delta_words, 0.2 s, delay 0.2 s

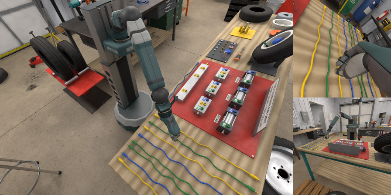R 78 662 277, 0 100 1, 39 1 -92, 4, tips 15 37 124, 23 57 125, 6 57 125. Base. Camera 1570, -7 78 62, 100 8 0

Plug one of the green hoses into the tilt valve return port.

R right 9 down 39 near 6 tipaway 0 close 1t500499500i500500500m500500500 B500500500
